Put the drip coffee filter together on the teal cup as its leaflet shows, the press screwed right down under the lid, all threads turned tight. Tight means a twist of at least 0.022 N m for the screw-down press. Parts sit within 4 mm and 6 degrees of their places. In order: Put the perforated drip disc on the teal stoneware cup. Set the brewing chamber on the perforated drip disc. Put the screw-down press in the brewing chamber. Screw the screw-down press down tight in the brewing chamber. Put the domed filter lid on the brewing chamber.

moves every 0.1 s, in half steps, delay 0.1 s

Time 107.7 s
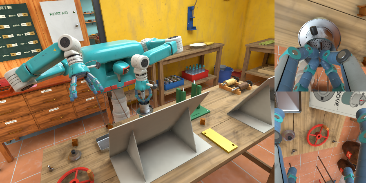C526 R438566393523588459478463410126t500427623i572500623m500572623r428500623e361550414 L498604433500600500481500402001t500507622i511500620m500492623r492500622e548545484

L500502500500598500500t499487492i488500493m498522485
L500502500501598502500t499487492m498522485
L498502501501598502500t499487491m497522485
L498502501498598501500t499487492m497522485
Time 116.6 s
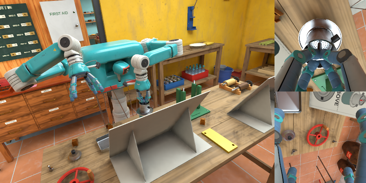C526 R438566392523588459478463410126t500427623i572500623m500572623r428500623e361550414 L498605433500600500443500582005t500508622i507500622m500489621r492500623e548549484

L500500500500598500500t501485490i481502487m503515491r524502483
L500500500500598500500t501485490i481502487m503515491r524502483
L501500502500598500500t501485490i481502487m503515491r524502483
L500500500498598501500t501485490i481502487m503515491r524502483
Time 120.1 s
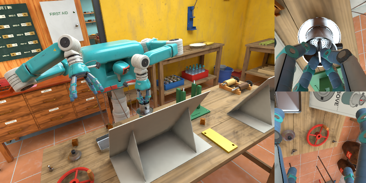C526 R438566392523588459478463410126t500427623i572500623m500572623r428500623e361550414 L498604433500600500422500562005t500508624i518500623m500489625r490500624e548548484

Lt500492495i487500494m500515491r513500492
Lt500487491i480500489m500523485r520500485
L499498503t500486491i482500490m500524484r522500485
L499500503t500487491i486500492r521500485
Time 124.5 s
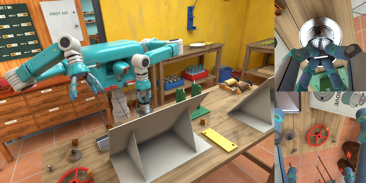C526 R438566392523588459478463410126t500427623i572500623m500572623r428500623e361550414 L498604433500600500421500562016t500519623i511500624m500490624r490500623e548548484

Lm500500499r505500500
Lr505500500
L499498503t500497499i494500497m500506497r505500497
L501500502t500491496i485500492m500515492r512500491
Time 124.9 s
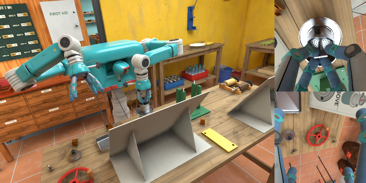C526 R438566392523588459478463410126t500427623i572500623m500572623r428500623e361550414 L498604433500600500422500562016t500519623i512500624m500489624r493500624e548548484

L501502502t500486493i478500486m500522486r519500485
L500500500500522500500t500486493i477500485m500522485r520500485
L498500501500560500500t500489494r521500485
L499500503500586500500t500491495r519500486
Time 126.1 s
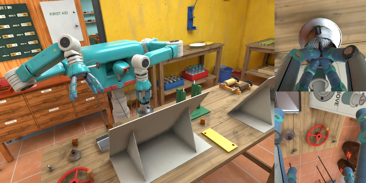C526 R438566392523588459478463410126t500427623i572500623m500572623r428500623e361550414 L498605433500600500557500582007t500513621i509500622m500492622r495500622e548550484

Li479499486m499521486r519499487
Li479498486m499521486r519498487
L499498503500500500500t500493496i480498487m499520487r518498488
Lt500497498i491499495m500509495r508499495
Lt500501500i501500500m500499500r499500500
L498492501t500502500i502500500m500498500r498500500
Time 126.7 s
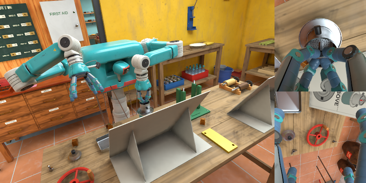C526 R438566392523588459478463410126t500427623i572500623m500572623r428500623e361550414 L498605433500600500562500578009t500514621i510500623m500491623r494500622e548550484

L498484501500498500500t500503500i503500500m500497500r497500500
L498484501500470500500t500504500i503500500m500497500r497500500
L498490501499432498500t500506501i508500500m500490500r489500500
L498494501499410498500
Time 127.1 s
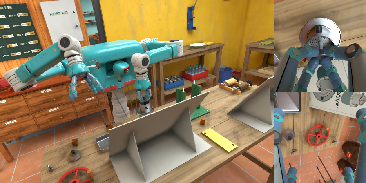C526 R438566392523588459478463410126t500427623i572500623m500572623r428500623e361550414 L498603433500600500542500591018t500519621i514500623m500487623r489500622e548549484

L498496501500404500500t500501501
L501498502500402500500t500499501r495500501
L501498502499404498500t500501501i499500500m500501500r500500501
L501498502499402498500t500497501i496500501m500504501r503500501
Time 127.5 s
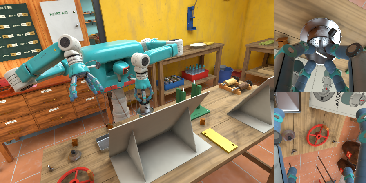C526 R438566392523588459478463410126t500427623i572500623m500572623r428500623e361550414 L498602433500600500473500596027t500520623i520500623m500480623r481500623e548548484

L498498501500404500500t500496500i496500500r505500500
L498502501500422500500t500495500i495500500m500505500r505500500
L499506503500446500500t500495500i494500500m500506500r506500500
L499506503500470500500t500496501i495500500m500506500r501500500
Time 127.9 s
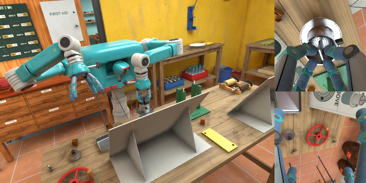C526 R438566392523588459478463410126t500427623i572500623m500572623r428500623e361550414 L498603433500600500425500566017t500516623i514500623m500485623r486500624e548548484

Lt500495500i494500499m500506499
Lt500495500i494500500m500506500
Lt500494500i499500500m500506500
Lt500499500m500506500r499500500
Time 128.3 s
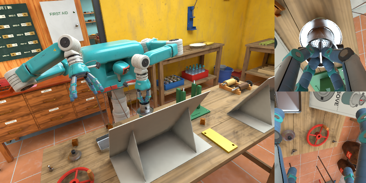C526 R438566392523588459478463410126t500427623i572500623m500572623r428500623e361550414 L498604433500600500422500562006t500511624i510500624m500491624r485500624e548548484

Lt500495497i492500496m500507496r507500497
L500500500t500490493i483500491m500515490r516500492
Lt500484490i477500485m500521484r523500487
L499500503t500484490i478500485m500522484
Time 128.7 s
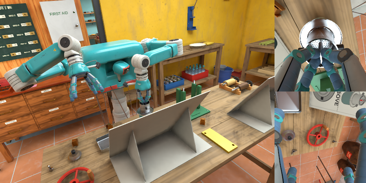C526 R438566392523588459478463410126t500427623i572500623m500572623r428500623e361550414 L498604433500600500422500563002t500509623i508500623m500493623r489500622e548548484

L499500503500528500500r519500488
L499500503500566500500
L498500501498590501500
L498500501498596501500r518500489
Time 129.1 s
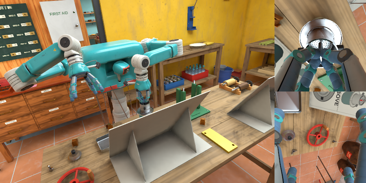C526 R438566392523588459478463410126t500427623i572500623m500572623r428500623e361550414 L498604433500600500453500588002t500509623i508500622m500494623r489500622e548549484

L501500502500596500500
L501498502500598500500
L498498501500598500500
L498500501500598500500
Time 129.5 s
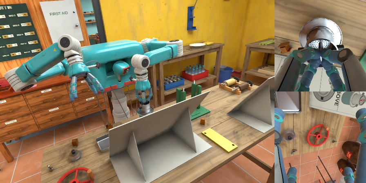C526 R438566392523588459478463410126t500427623i572500623m500572623r428500623e361550414 L498604433500600500522500598002t500509623i508500622m500494623r489500622e548549484

L499498503500592500500
L501498502500560500500
L500498500500524500500
Lm501521484
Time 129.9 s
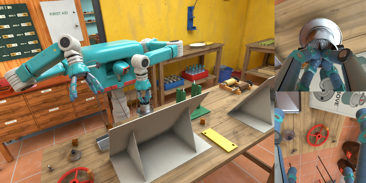C526 R438566392523588459478463410126t500427623i572500623m500572623r428500623e361550414 L498604433500600500562500578002t500509623i508500622m500494623r489500622e548550484

Lm501521484
Lt500488493i483500490m501518488r515500492
Lt500495497i493500496m501507496r506500497
Lt500501500i501500500m500499500r499500500
Lt500502500i502500500m500498500r498500500
Lt500503500i503500500m500497500r497500500
Lt500504500i504500500m500496500r496500500
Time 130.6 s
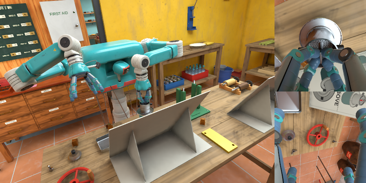C526 R438566392523588459478463410126t500427623i572500623m500572623r428500623e361550414 L498604433500600500562500578007t500512623i510500623m500491623r487500622e548550484

hold
Lm500498500
L499496503t500502500i504500500m500494500r497500500
L499490503t500505500i507500500m500492500r496500500
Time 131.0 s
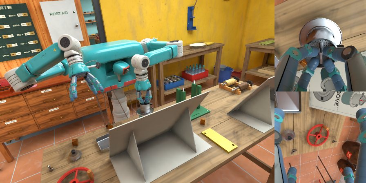C526 R438566392523588459478463410126t500427623i572500623m500572623r428500623e361550414 L498604433500600500562500578014t500515623i514500623m500487623r484500622e548550484

L500484504500496500500t500505500
L499486503500464500500r497500501
L499492503500426500500
L499496503500406500500
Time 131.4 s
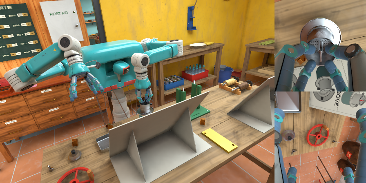C526 R438566392523588459478463410126t500427623i572500623m500572623r428500623e361550414 L498602433500600500539500592026t500520623i520500623m500480623r480500623e548549484

L499498503500404500500
L498498501500402500500
L500498500502402499500t500497500i497500500m500503500r503500500
L501496502502402499500t500495500i496500500m500505500r505500500
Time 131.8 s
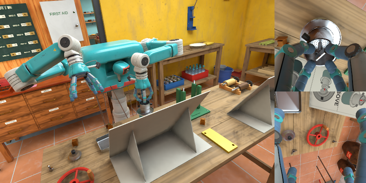C526 R438566392523588459478463410126t500427623i572500623m500572623r428500623e361550414 L498603433500600500469500595025t500519623i519500623m500481623r480500623e548548484

L499498503499406498500i496500500m500505500r505500500
L499502503499426498500t500495500i495500500m500505500r505500500
L498508501500450500500t500495500i495500500m500501500r506500500
L498506501500474500500t500495500i495500500r506500500
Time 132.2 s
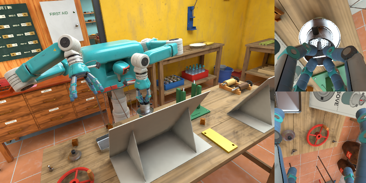C526 R438566392523588459478463410126t500427623i572500623m500572623r428500623e361550414 L498604433500600500424500565014t500513623i514500623m500485623r486500624e548548484

Lt500495500i495500500r506500500
Lt500495500i495500500r506500500
Lt500501500i495500500r501500499
Lt500501500i495500500
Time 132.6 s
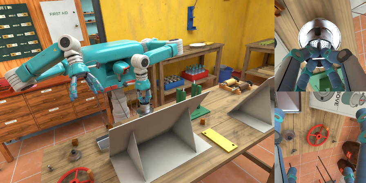C526 R438566392523588459478463410126t500427623i572500623m500572623r428500623e361550414 L498604433500600500422500562012t500510624i509500624m500485623r489500625e548548484

Lt500499499i497500499m500501499r503500498
Lt500492496i491500494m500509495r513500494
L499500503t500486493i484500489m500517491r521500489
L499502503500504500500t500483490i478500484m500522487r526500483
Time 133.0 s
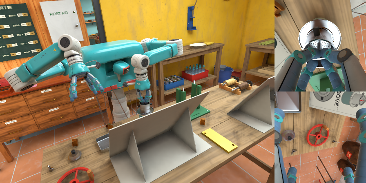C526 R438566392523588459478463410126t500427623i572500623m500572623r428500623e361550414 L498604433500600500422500562007t500508623i507500623m500488621r491500623e548548484

L499500503500536500500m500518490
L500500500500574500500r524500484
L500500500499592503500i480500486
L498500501499596503500
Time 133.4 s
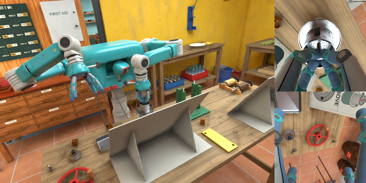C526 R438566392523588459478463410126t500427623i572500623m500572623r428500623e361550414 L498604433500600500456500590005t500508623i507500622m500489621r492500623e548549484

L499500503500598500500
L498500501500598500500
L498498501501596502500
L499498503501596502500
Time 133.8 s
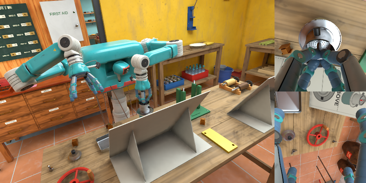C526 R438566392523588459478463410126t500427623i572500623m500572623r428500623e361550414 L498604433500600500525500597005t500508623i507500622m500489621r492500623e548549484

L499498503500588500500
L498498501500554500500
Li480501486m501516490r524501483
Li480501486m501516490r524501483
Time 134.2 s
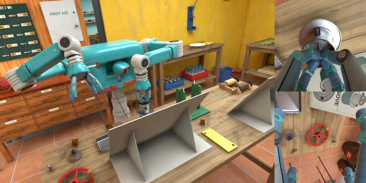C526 R438566392523588459478463410126t500427623i572500623m500572623r428500623e361550414 L498604433500600500562500578005t500508623i507500622m500489621r492500623e548550484

L499498503i480501486m501516491r524501483
Li480501486m501516491r524501483
L501498504i480501486m501516491r524501483
L502498506i480501486m502516491r524501483
Li480501486m502515491r524501483
Lt500489493i485501491m501511494r518501489
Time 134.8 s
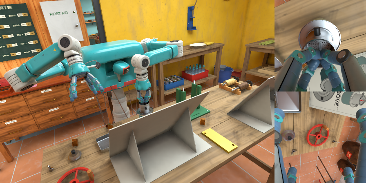C526 R438566392523588459478463410126t500427623i572500623m500572623r428500623e361550414 L498604433500600500562500578005t500508623i507500622m500489621r492500623e549550484

Lt500497498i496500497m500503498r506500497
Lt500501500i501500500m500499500r499500500
Lt500502500i502500500m500498500r498500500
Lt500503500i503500500m500497500r497500500
Lt500505500i505500500m500496500r495500500
Lt500505500i507500500m500494501r495500499
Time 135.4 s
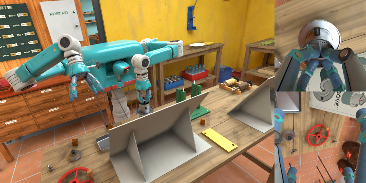C526 R438566392523588459478463410126t500427623i572500623m500572623r428500623e361550414 L498604433500600500562500579013t500512623i511500623m500486622r488500624e549550484

Lt500504500i505500500m500494501
Lt500502500m500498501r498500500
Lm500502500
Lm500503500
hold
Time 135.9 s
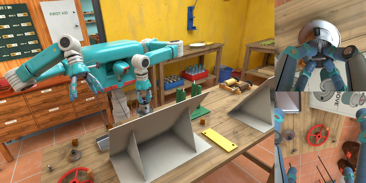C526 R438566392523588459478463410126t500427623i572500623m500572623r428500623e361550414 L498604433500600500562500579020t500516623i515500623m500483623r484500623e549550484

hold
L501492502t500503500i504500500m500497500r497500500
L501488502498494501500m500497501
L501490502498462501500t500503500
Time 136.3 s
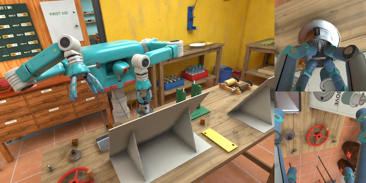C526 R438566392523588459478463410126t500427623i572500623m500572623r428500623e361550414 L499604433500600500561500580022t500518623i518500623m500482623r482500623e549549485

L498496501500424500500
L498498501499406498500
L498498501499404498500
L501496502500402500500
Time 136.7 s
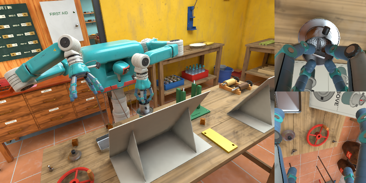C526 R438566392523588459478463410126t500427623i572500623m500572623r428500623e361550414 L498603433500600499503501600025t500519623i519500623m500481623r481500623e549549484

L501496502500402500500t500496500i497500500m500505500r505500500
L499498503500402500500t500495500i496500500m500506500
L499500503500408500500i501500500r506500499
L499502503500428500500t500495500i502500500m500506499r506500499
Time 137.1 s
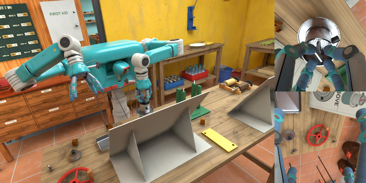C526 R438566392523588459478463410126t500427623i572500623m500572623r428500623e361550414 L498603433500600500437500578016t500515623i518500623m500486624r485500623e549548485

L500504500500452500500t500495500i502500500m500506499r505500500
L498504501500476500500t500495500m500506500r504500500
Lt500495500m500501500r505500500
Lt500495500m500499500r499500500
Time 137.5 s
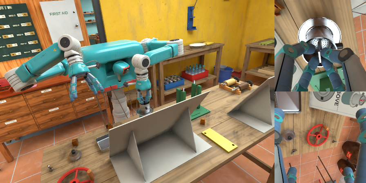C526 R438566392523588459478463410126t500427623i572500623m500572623r428500623e361550414 L499604433500600500421500562006t500509623i520500623m500490624r489500624e549548485

Lt500498500m500502499r501500499
Lt500495497i491500497m500513494r510500495
Lt500490493i483500492m500521488r518500489
Lt500486490i478500488m500525483r523500485
